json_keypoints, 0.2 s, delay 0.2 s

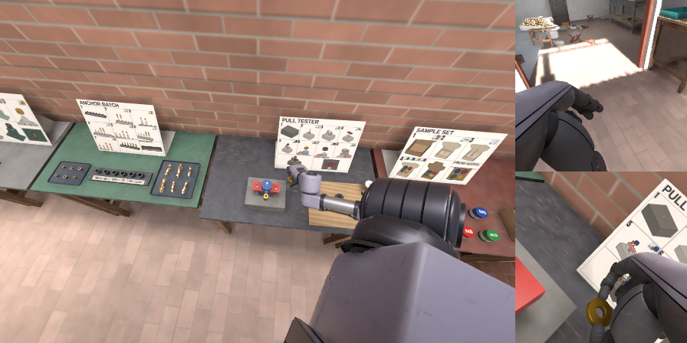R 243 -475 895, 0 0 -100, 64 -77 0, 17, tips 15 24 108, 23 67 110, 5 44 65, -12 42 57, -28 39 52. L 231 326 981, 50 12 -86, 35 -94 7, 96, tips 15 12 123, 26 -105 124, 5 -106 125, -16 -106 122, -40 -102 103. Base. Head -59 63. Camera 192 -54 1748, 23 -39 -89, -86 -51 0
{"right": {"points": [242.9, -475.0, 1015.2, 231.6, -460.5, 895.2, 255.2, -488.8, 895.2], "thumb": [15.1, 23.9, 108.1], "index": [22.8, 67.5, 109.8], "middle": [5.0, 44.0, 64.8], "ring": [-11.7, 41.9, 57.4], "little": [-27.6, 39.5, 52.3]}, "left": {"points": [170.6, 311.9, 1083.5, 251.0, 272.0, 984.9, 210.7, 380.4, 976.5], "thumb": [15.0, 12.0, 123.1], "index": [25.9, -105.4, 124.4], "middle": [5.0, -106.2, 125.3], "ring": [-16.1, -106.4, 121.7], "little": [-39.7, -102.0, 103.2]}, "base": [0.0, 0.0, 0.000], "head": [-1.032, 1.102]}

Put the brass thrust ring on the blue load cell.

{"right": {"points": [295.7, -410.5, 1093.4, 287.8, -401.3, 973.5, 302.0, -418.3, 973.3], "thumb": [16.4, 26.5, 107.7], "index": [22.8, 62.7, 108.2], "middle": [5.0, 44.0, 65.2], "ring": [-11.4, 41.1, 58.2], "little": [-27.2, 38.8, 52.8]}, "left": {"points": [170.9, 312.2, 1083.4, 251.3, 272.4, 984.9, 211.0, 380.9, 976.4]}, "base": [-0.3, 0.1, 0.000], "head": [-1.030, 1.102]}
